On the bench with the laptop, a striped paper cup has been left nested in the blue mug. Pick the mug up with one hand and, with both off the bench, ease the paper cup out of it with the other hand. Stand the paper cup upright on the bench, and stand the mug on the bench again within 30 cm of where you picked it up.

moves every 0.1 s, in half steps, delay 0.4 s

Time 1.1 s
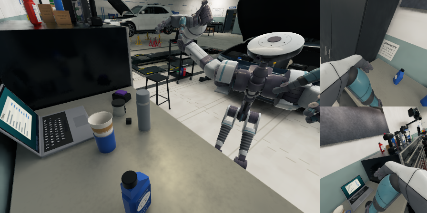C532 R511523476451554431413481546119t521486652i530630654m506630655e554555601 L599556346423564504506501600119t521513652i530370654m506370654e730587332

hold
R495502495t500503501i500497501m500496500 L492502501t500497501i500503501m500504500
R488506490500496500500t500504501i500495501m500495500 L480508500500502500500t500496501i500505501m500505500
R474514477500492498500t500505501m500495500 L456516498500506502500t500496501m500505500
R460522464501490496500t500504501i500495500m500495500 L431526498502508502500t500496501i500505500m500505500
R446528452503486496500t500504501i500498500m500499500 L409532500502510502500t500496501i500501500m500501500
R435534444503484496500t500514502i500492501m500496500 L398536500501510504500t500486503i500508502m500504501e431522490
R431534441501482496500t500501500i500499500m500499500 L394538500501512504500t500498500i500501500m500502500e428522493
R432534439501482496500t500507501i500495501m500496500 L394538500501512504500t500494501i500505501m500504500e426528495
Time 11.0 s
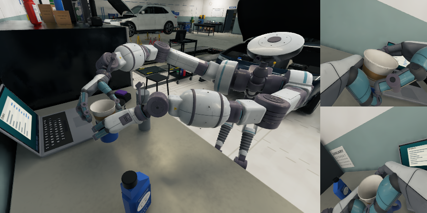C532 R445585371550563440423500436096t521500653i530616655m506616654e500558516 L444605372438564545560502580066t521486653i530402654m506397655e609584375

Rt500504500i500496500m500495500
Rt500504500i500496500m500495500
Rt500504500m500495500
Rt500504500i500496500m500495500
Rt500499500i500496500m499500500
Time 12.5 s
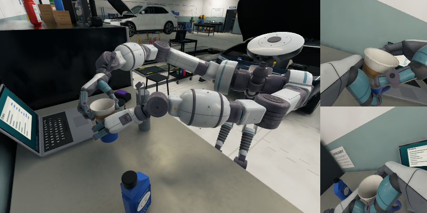C532 R445582371550563440423500436076t521509653i530607655m506604655e500557516 L444605372438564545560502580066t521486653i530402654m506397655e609584375

R500450500
R502458500
R500472500
R500486500
hold
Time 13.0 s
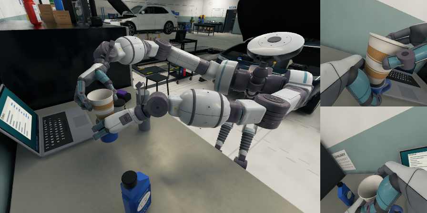C532 R445570371550563440423500436075t522510653i530607655m506604655e502552514 L444605372438564545560502580066t521486653i530402654m506397655e609584375

hold
Lt503477497i499513499
L502498498
L511498496
R498500498 L520498491e518490477
R489500492500502500500t499503500i501498500m500497499 L533498484e535488462
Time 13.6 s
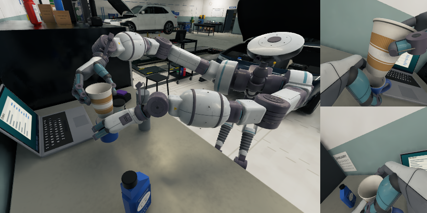C532 R445566370550563440423500436074t522510653i530607655m506604655e503550513 L444605372438564545560502580066t521486653i530402654m506397655e609584375

R478500484500504500500 L544500479e541488452
R456506472500508500500 L554502471e554492445
R440514459500514500500 L559502468
R429540453500522500500 L563508466498502498500
R427554453498526502500 L560512468
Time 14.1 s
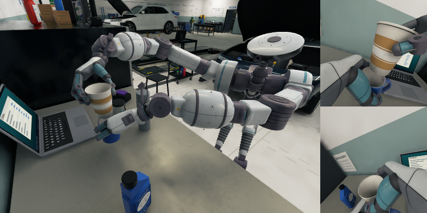C532 R443567370549563440423500437074t521510653i530606655m506603654e502550510 L449605370437564544560503580066t522486653i530401655m505397655e616582367

R440576463498528502500 L553524475e552506456
R456592474498530502500 L542540481e540512467
R474606485498530502500 L524542490e524518480
R489610494498526502500t501504500m500498500 L511540496e512518490
R498606500500518500500 L504532499t500478497m502509498
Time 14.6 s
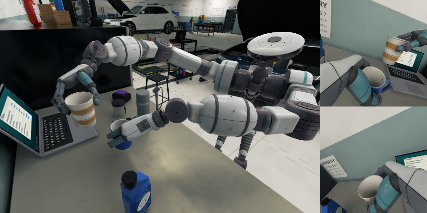C532 R427575359540563433414500449073t521510653i530606655m506603654e502553496 L464607362438565544560503580066t522486653i530401655m505397655e630582354

R502590502500512500500 L500520500
R502566500 L500510500
R502544500 L502506502
R500526500 L502500500
R502518502
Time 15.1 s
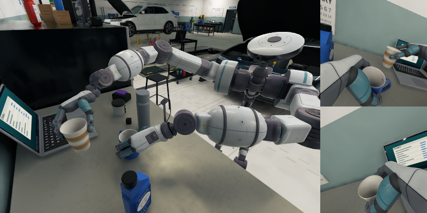C532 R421601355525562425405499468073t521511653i530606655m506603654e501555496 L469617360438565544560503580066t522486653i530401655m506397654e634586351

R502510502
R500504500
Ri499498500m500497500
hold
Rm500498500 L500500500t501483498i499510499m500507499
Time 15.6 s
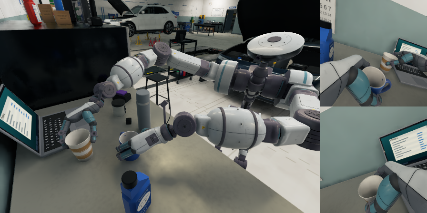C532 R422611356523562425405499469073t522511653i530605655m506603654e500557496 L469619360438565544560503580066t521486653i530402655m506397654e634587351

R500502500t500501500i501500500m500499500 Lt500494500i500503500m500502500
R500504500t500499500i501501500m500501500 L500502500t500501500i500499500m500499500
Ri501502500
Rt500499500i500502500m500502500 Li500499500m500499500
Rt500498500i500502500m500502500 Lt500501500m500499500
Rt500497500i500503500m500504500 Lt500503500i500497500m500497500
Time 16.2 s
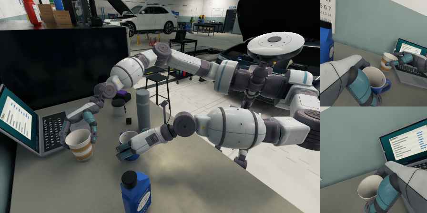C532 R422611356523562425405499469073t522510653i531605655m506602654e500557496 L469619360438565545560503580068t521487653i530401655m506396654e634587351

Rt500494500i500507500m500508500 Lt500507500i500491500m500494500
R500500500t499491500i499509500m500511500 Lt500509500i500487500m500491500
Rt499489500i499511500m500512500 Lt500509500i500488500m500489500
Rt499489500i499510500m500511500 L500498500t500509500i500490500m500489500
R499494508t500491500i500507500m500509500 L505492497t500510500i500490500m500489500
R495488517i500504500 L512484492t500509500i500491500m500491500
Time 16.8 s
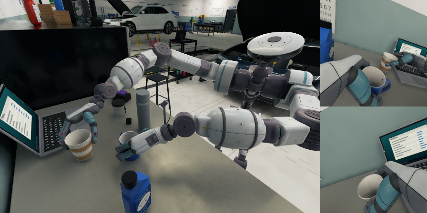C532 R421611356523562425405499469084t522505653i531612655m506610654e500558496 L469619360438565544560503580080t522493653i530394655m506391654e634587351

R490478533 L521470485m500495500
R488470545 L530456481m500499500
R488456557 L539444472m500501500e540468479
R489450563 L544438469e547464478
R491450561 L544440471e540464481
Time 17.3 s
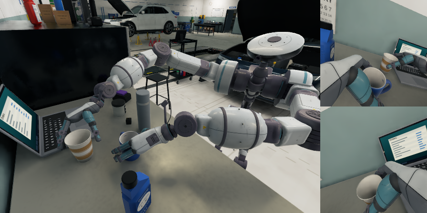C532 R421610358523562425405499469113t521491653i530625655m505624654e500557499 L470617359438565544560503580112t521508653i530376655m506375655e636586350

R497454550 L537448476
R498470536 L526464480
R498482524 L517480487500500500500
R496492509 L506490491
R500498502
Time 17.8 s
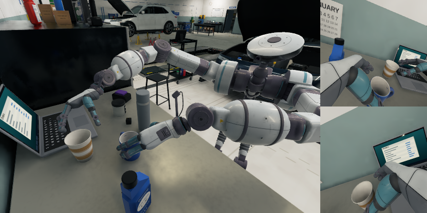C532 R418598373523562425405499470113t521491653i530625655m505624654e501554512 L480602352438565544560503580113t521509653i530375655m506375655e646577345

hold
hold
hold
hold
hold
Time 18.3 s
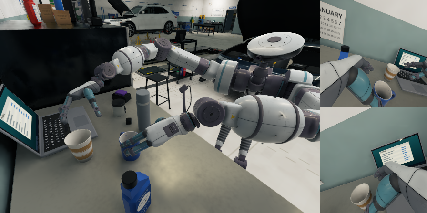C532 R418595377523562425405499469113t521491653i530625655m505624654e502553515 L483598350438565544560503580113t521509653i530375655m506375655e648576344

hold
hold
hold
hold
hold
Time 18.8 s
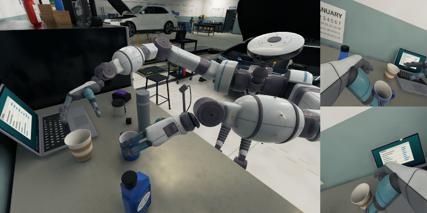C532 R418595377523562425405499469113t521491653i530625655m505624654e502553515 L483598350438565544560503580113t521509653i530375655m506375655e648576344

hold
hold
hold
hold
hold
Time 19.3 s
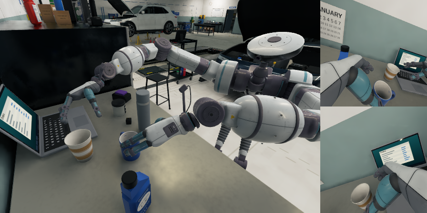C532 R418595377523562425405499469113t521491653i530625655m505624654e502553515 L483598350438565544560503580113t521509653i530375655m506375655e648576344

done
